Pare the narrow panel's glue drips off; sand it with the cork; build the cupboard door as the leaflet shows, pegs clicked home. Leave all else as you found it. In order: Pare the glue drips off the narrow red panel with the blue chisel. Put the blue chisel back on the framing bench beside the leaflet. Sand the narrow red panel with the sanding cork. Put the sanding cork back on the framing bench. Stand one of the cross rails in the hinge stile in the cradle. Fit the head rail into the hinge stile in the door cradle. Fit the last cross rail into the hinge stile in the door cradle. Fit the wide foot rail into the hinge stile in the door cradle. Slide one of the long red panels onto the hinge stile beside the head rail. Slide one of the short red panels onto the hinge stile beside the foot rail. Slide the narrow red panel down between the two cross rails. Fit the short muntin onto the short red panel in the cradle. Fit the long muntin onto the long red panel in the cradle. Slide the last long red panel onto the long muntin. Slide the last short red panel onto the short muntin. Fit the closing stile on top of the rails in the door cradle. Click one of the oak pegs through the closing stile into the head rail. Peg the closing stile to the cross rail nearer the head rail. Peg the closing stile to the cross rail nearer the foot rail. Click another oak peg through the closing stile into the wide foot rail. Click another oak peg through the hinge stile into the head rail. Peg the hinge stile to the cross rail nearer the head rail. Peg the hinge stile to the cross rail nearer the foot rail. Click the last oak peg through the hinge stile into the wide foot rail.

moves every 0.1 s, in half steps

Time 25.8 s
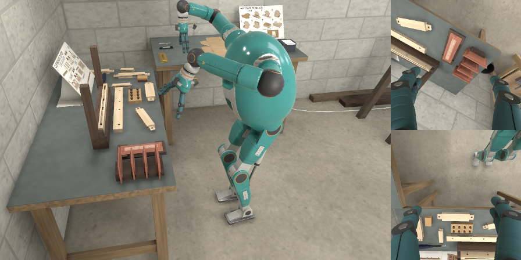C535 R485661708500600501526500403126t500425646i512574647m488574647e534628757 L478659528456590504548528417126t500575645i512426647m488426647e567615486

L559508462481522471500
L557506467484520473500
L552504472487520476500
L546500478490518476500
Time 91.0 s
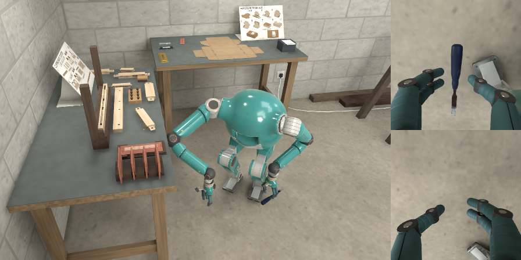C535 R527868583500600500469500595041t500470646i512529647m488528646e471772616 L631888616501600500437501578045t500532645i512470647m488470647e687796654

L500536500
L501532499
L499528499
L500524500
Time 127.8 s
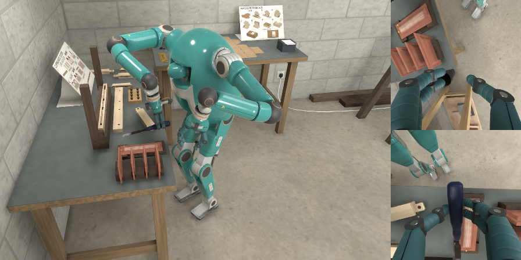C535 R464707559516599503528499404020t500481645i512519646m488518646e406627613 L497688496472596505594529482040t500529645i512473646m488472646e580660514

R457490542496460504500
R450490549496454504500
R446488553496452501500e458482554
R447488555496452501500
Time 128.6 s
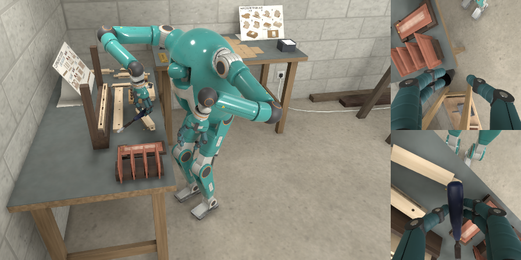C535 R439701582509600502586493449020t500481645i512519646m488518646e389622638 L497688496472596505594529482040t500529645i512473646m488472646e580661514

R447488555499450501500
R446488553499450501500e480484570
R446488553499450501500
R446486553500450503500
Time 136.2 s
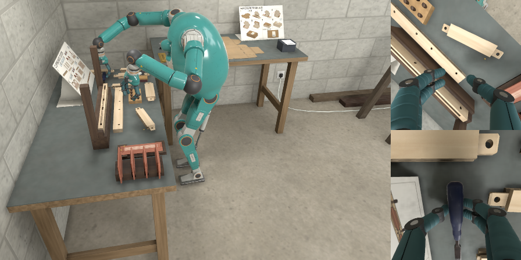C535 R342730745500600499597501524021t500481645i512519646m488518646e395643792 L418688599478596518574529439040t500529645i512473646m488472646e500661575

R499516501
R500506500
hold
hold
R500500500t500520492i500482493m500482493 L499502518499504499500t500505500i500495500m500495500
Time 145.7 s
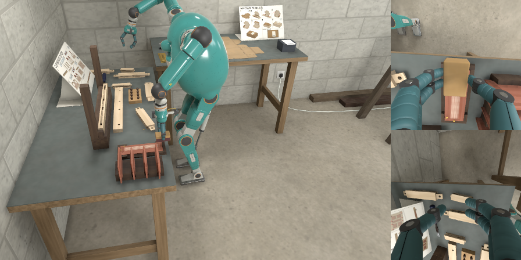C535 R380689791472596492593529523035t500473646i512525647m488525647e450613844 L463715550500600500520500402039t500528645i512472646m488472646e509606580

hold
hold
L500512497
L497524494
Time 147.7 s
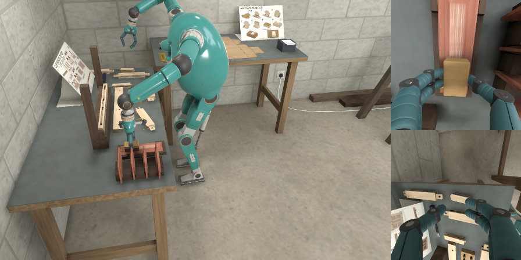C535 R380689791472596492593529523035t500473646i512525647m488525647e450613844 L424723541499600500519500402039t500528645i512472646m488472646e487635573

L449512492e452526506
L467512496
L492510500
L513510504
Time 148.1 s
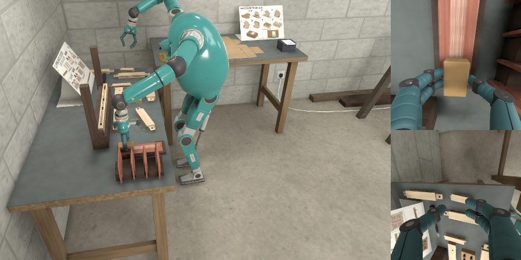C535 R380689791472596492593529523035t500473646i512525647m488525647e450613844 L419723540499600499519499402039t500528645i512472646m488472646e481638574

L537512508
L561512512
L582510516
L592510517
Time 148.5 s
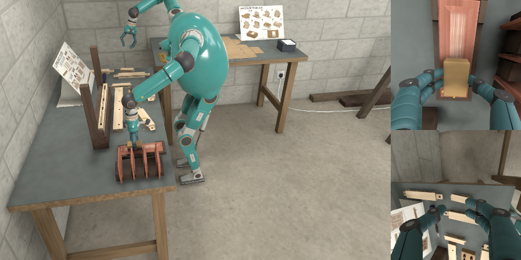C535 R380689791472596492593529523035t500473646i512525647m488525647e450613844 L432723542498600499520499402039t500528645i512472646m488472646e491632573

L594510518
L592510520
L585510518
L574510516
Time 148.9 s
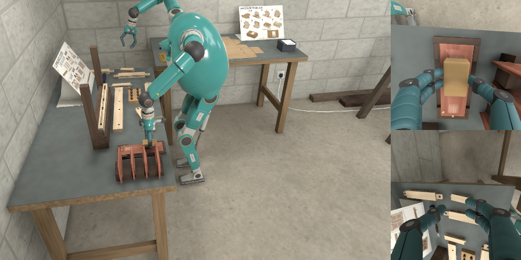C535 R380689791472596492593529523035t500473646i512525647m488525647e450613844 L449723546498600498520499402039t500528645i512472646m488472646e502620575

L555510512
L535510506
L513510501
L491510497
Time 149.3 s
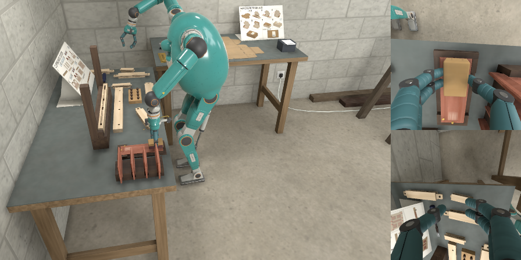C535 R380689791472596492593529523035t500473646i512525647m488525647e450613844 L454723546499600499520499402039t500528645i512472646m488472646e504616576

L467510493
L442510488
L422510486
L412510484
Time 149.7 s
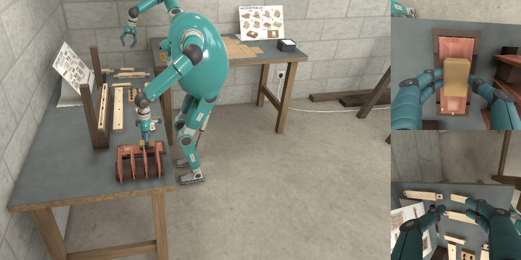C535 R380689791472596492593529523035t500473646i512525647m488525647e450613844 L442723544499600499519499402039t500528645i512472646m488472646e499623574

L411510483
L412512484e436556497
L419512486
L429510487
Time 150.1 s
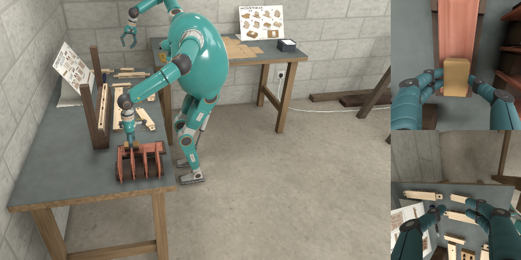C535 R380689791472596492593529523035t500473646i512525647m488525647e450613844 L424723541499600500519500402039t500528645i512472646m488472646e487635573

L450512491
L469512495
L490510502
L513510504
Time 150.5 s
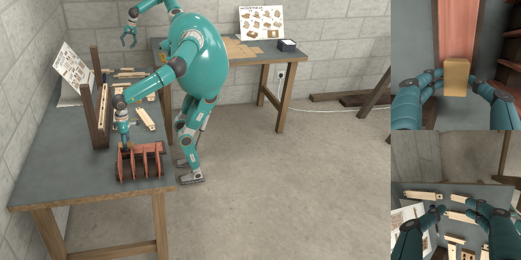C535 R380689791472596492593529523035t500473646i512525647m488525647e450613844 L419723540499600499519499402039t500528645i512472646m488472646e482639574

L538512509
L562510513
L581510517
L589510517
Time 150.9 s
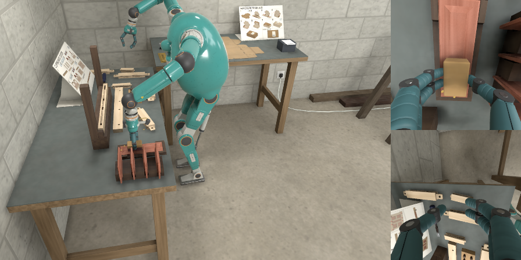C535 R380689791472596492593529523035t500473646i512525647m488525647e450613844 L432723542498600499520499402039t500528645i512472646m488472646e491632573

L594510518
L594510518
L585510518
L574510516
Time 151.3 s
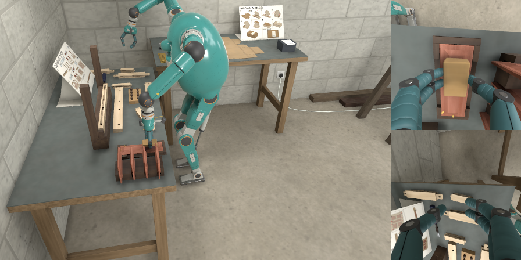C535 R380689791472596492593529523035t500473646i512525647m488525647e450613844 L449723546498600498520499402039t500528645i512472646m488472646e502620575

L555510512
L535510506
L513510501
L490510499
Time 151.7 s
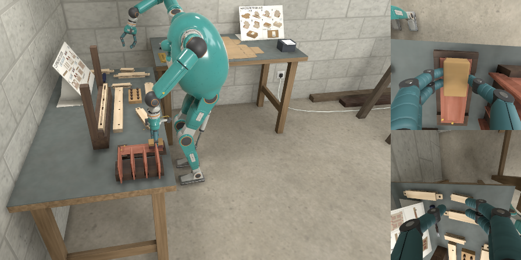C535 R380689791472596492593529523035t500473646i512525647m488525647e450613844 L454723546499600499520499402039t500528645i512472646m488472646e504616576

L465510494
L442510488
L425510486
L415510484
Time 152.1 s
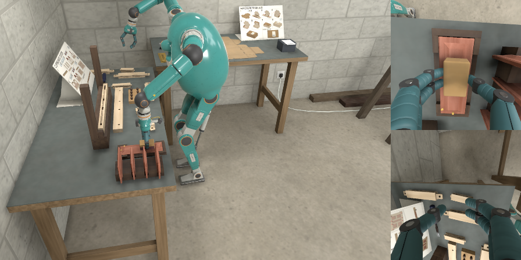C535 R380689791472596492593529523035t500473646i512525647m488525647e450613844 L442723544499600499519499402039t500528645i512472646m488472646e500624574

Re499500499 L411510483e443560492
L411510483e436558497
L419512486e438552501
L431512488
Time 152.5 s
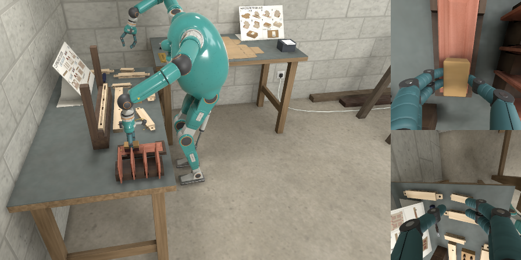C535 R380689791472596492593529523035t500473646i512525647m488525647e450613844 L424723540499600500519500402039t500528645i512472646m488472646e487635573

L449510492
L469510495
L493510499
L514510505
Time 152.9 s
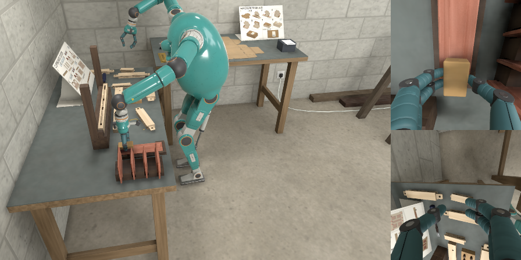C535 R380689791472596492593529523035t500473646i512525647m488525647e450613844 L419723540499600499519499402039t500528645i512472646m488472646e482639574

L538512509
L561510512
L579510516
L591510518
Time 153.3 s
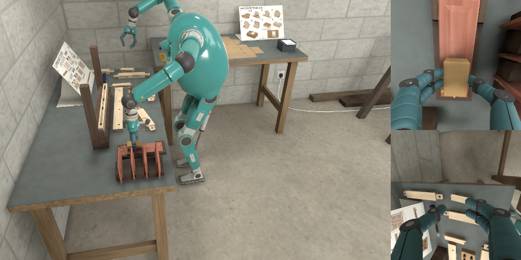C535 R380689791472596492593529523035t500473646i512525647m488525647e450613844 L432723542498600499520499402039t500528645i512472646m488472646e491632573

L595510520
L592510517
L585510516
L572510514
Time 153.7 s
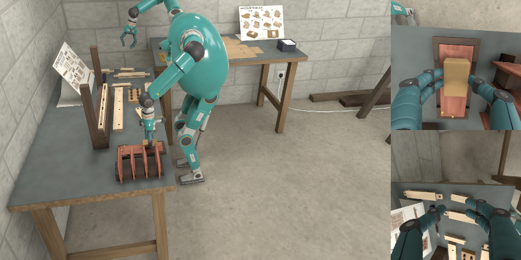C535 R380689791472596492593529523035t500473646i512525647m488525647e450613844 L448723545498600498520499402039t500528645i512472646m488472646e502620575

L554510513
L538510509
L523510505
hold
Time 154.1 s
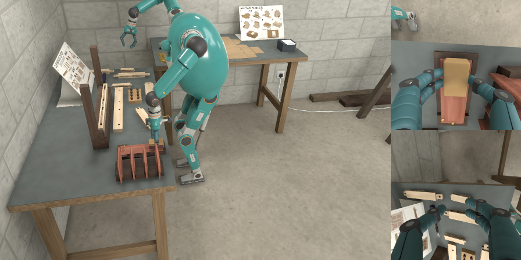C535 R380689791472596492593529523035t500473646i512525647m488525647e450613844 L455723547498600499520499402039t500528645i512472646m488472646e504615576

hold
L493494499
L477478498
L455460504
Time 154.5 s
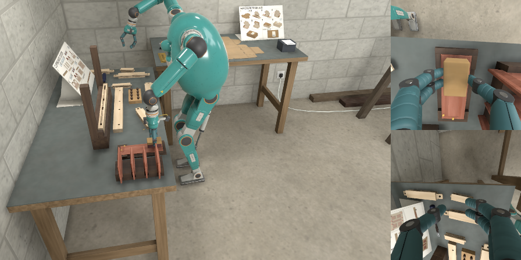C535 R380689791472596492593529523035t500473646i512525647m488525647e450613844 L452720546499600499520499402039t500528645i512472646m488472646e504615576

L442452516
L435452529
L437456536
L451466531
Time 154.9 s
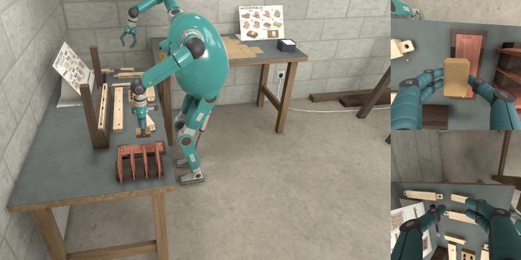C535 R380689791472596492593529523035t500473646i512525647m488525647e450613844 L438710553499600499519499402039t500528645i512472646m488472646e502616576

L465478522
L483490512
L494496503
hold
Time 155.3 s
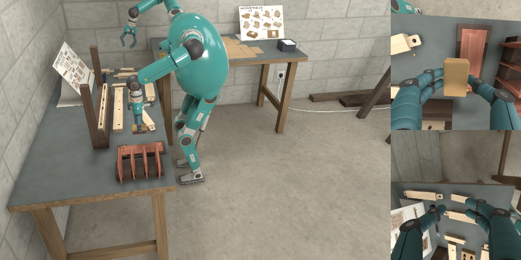C535 R380689791472596492593529523035t500473646i512525647m488525647e450613844 L435708555499600499520499402039t500528645i512472646m488472646e501618575

hold
R504500507 L500506520503500500500t500473490i500524492m500523492
R509500511 L499510544504498499500
L495512571507496498500
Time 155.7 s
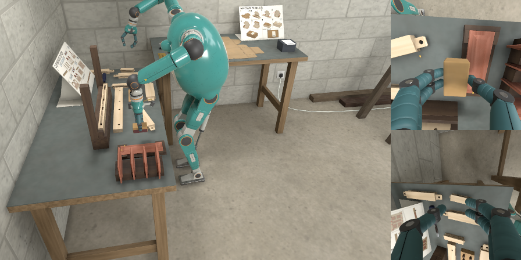C535 R381689793472596492593529523035t500473646i512525647m488525647e452613845 L435709562500600501521501402039t500528645i512472646m488472646e501617575

L493516591508496500500
R500502500 L490516602508498500500
L489514603508498497500
L488512608508498497500
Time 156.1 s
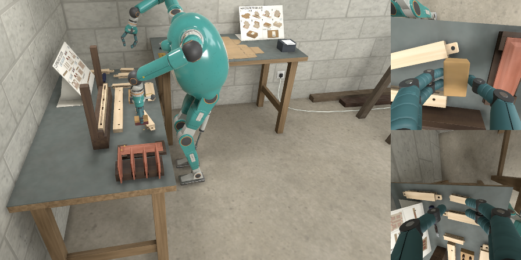C535 R381689793472596492593529523035t500473646i512525647m488525647e452612845 L432712584501600507523507403039t500528645i512472646m488472646e499619575

L486510606507498498500
L486510606507500498500e466528495
L485508605506500497500e462534494
L482506608504500499500e453548497
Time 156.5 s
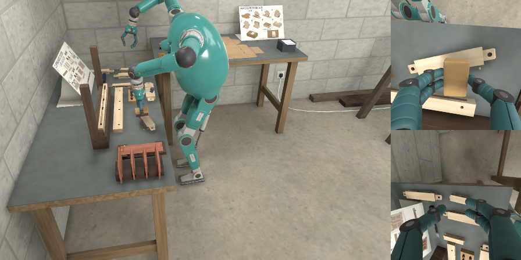C535 R381689793472596492593529523035t500473646i512525647m488525647e452612845 L429714608502599511523510403039t500528645i512472646m488472646e493626573

L483506606506500497500e449552498
L483502606506502497500e436552505
L482502608
L481500606501502499500
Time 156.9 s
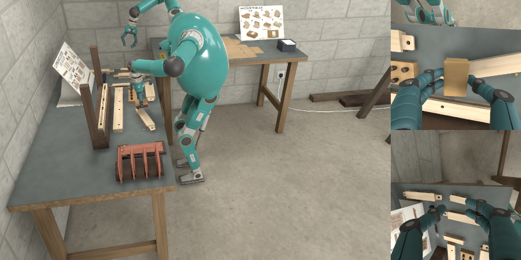C535 R381689793472596492593529523035t500473646i512525647m488525647e452612845 L425715632504599513522512403039t500528645i512472646m488472646e479638574

L483502606
L483500606501502499500
L482498605501502499500
L483498609500502497500
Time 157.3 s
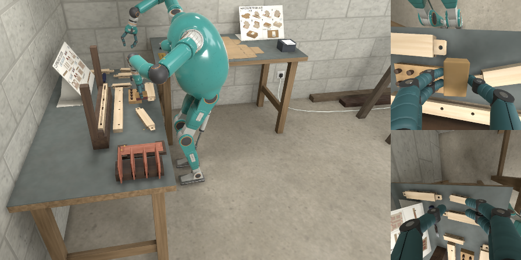C535 R381689793472596492593529523035t500473646i512525647m488525647e452612845 L421715656506599514521512403039t500528645i512472646m488472646e460651582

L483498606499504499500
L483496606e409528576
L485496608499502499500
L486498606497504500500
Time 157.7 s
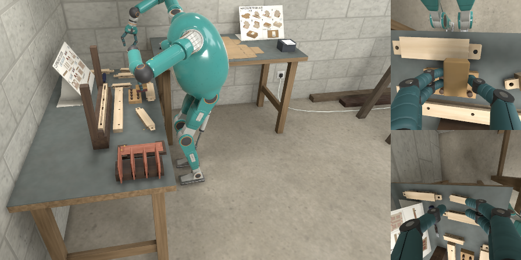C535 R381689793472596492593529523035t500473646i512525647m488525647e452612845 L418714680507599512518510402039t500528645i512472646m488472646e439658599

L485498608497504500500
L485498608497502500500
L486498606497504503500
L488500608496504504500
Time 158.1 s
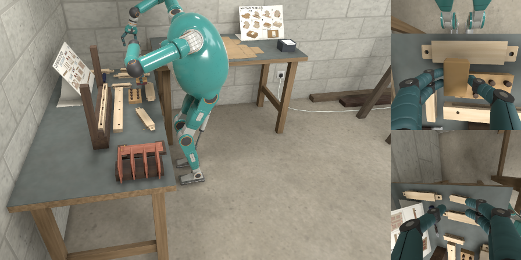C535 R381689793472596492593529523035t500473646i512525647m488525647e452612845 L416714701507599509516508402039t500528645i512472646m488472646e425661622

L486500609494504503500
L486502609496504504500
L486504606494504506500
L486508603494504506500
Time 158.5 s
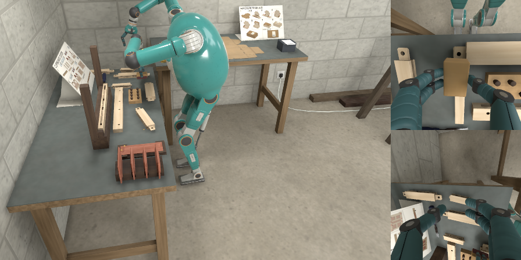C535 R381689793472596492593529523035t500473646i512525647m488525647e452612845 L412714728504600503512502401039t500528645i512472646m488472646e418661648

L489508598496502507500
L491506575497502506500
L492504548499502504500
L496502524
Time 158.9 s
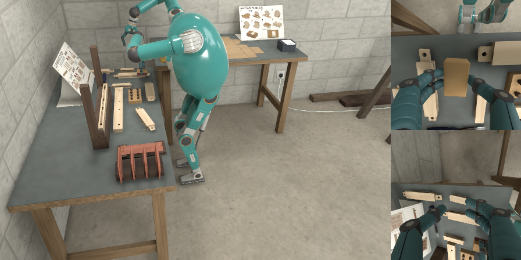C535 R381689793472596492593529523035t500473646i512525647m488525647e452612845 L410716743501600500511500401039t500528645i512472646m488472646e418659667

L499502507500500503500
hold
hold
L500518500
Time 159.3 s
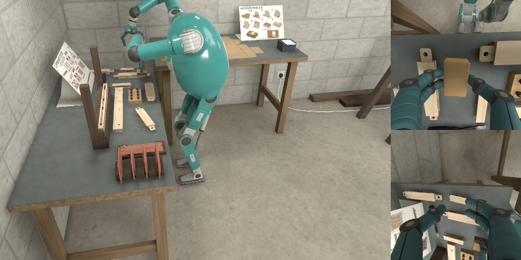C535 R381689793472596492593529523035t500473646i512525647m488525647e452612845 L410716743499600500511500401039t500528645i512472646m488472646e419659668

L500540500499502501500
L500548500
L499548499499500501500
L499536499
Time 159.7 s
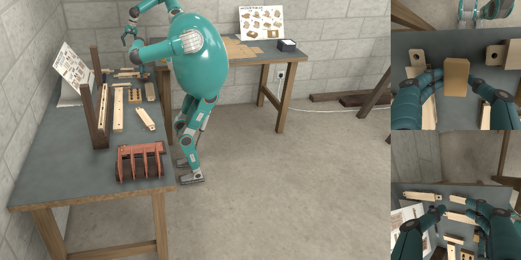C535 R381689793472596492593529523035t500473646i512525647m488525647e452612845 L410727743499600499510499401039t500528645i512472646m488472646e420663669

L501524499
hold
hold
hold
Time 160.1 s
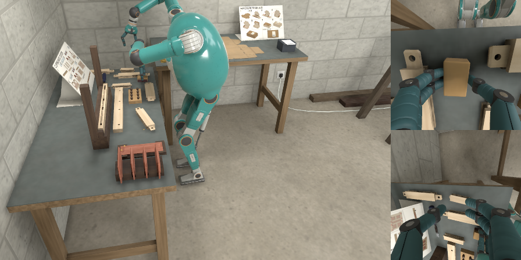C535 R381689793472596492593529523035t500473646i512525647m488525647e452612845 L410729742498600499510499401039t500528645i512472646m488472646e421665669

R491504497499508499500t500492500i500508500m500508500 L500502500t500486496i500512497m500512497
R480510492500516497500t500488500i500513500m500513500 Lt500500499i500501500m500501500
R467516485500524494500i500511500 Lt500501500i500499500m500499500
R457520481497532492500 L500498500t500502500i500497500m500497500
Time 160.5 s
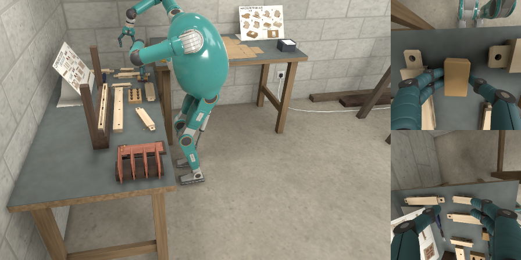C535 R376692790474597495596526509057t500462646i512536647m488536647e446614843 L410729743498600499510499401043t500531645i512471646m488471646e421665669

R446524478493542490500 L500480500t500502500i500496500m500496500e494482500
R439528474491548492500 L500460497t500503500
R437530473493550490500 L498442482i500497500
R436530471493552490500e426518456 L499436460
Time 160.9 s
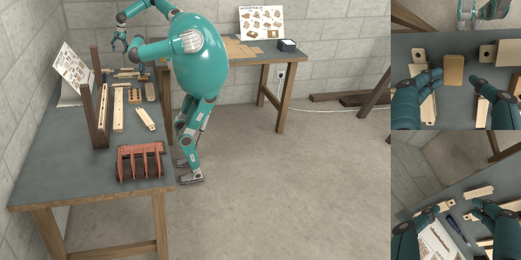C535 R362698785481598496594517472059t500461646i512537647m488538647e429619836 L410719740498600499510499401049t500533645i512467646m488468646e419660667

R434530473494552492500 L499448429503500500500t500501500m500499500
R434528473494552492500 L498470404503498500500
R436530471494552492500 L500482394503498500500t500501500m500499500
R436530471497552492500 L500482397503498500500
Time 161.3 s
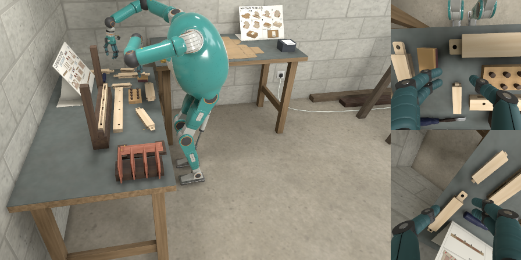C535 R348705778489599498576507436059t500461646i512537647m488538647e414624825 L410712719498600502511502401050t500534645i512467646m488467646e418658646

R437530473497550492500 L500484397503498500500
R434528473498552493500 L500482394503498503500
R434528473500552494500e448530422 L501482395
R437528473500550494500e451534416 L501484395501500501500
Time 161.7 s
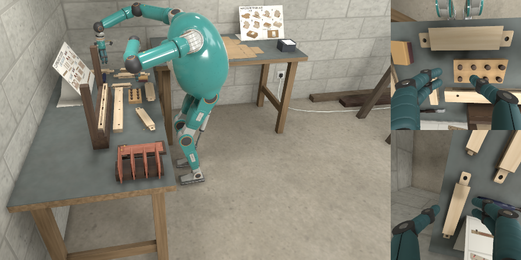C535 R334712772496600499546501411059t500461646i512537647m488538647e401631809 L410708696496600504512505401051t500534645i512467646m488467646e423656622

R444524477500544494500e462534419 L500484397503500503500
R454522481501536496500 L503484397503498503500
R463512486501526499500 L503482397501498504500
R480510492501518499500 L504484398
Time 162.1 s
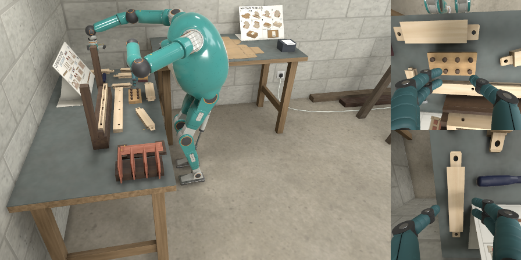C535 R326716768500600500524500403059t500461646i512537647m488538647e395639792 L410705676493600507513507401051t500534645i512467646m488467646e436651600

R490504496 L505482397499498504500e577460421
L505482397500498506500
L507482398500500506500
R499500501500500500500 L508484397499500507500
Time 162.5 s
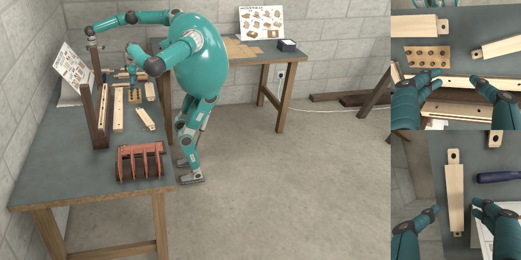C535 R324717768500600500520500402059t500461646i512537647m488538647e394640790 L411700650488599507513508401051t500534645i512467646m488467646e455643584

R499500501 L507482398499500507500
L508480397499500507500
L510480398496500507500
L511478399494500509500
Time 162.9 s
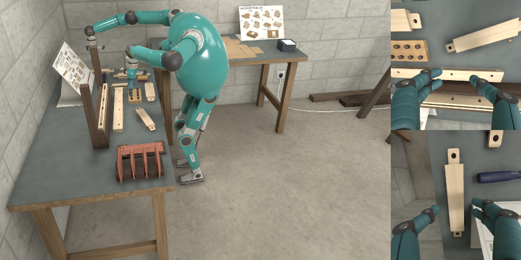C535 R324717768500600500520500402059t500461646i512537647m488538647e394640789 L413696627482598505513507401051t500534645i512467646m488467646e477631575

L513476401494500509500
L511474402493500510500
L513474406490502510500
L513472412487502510500
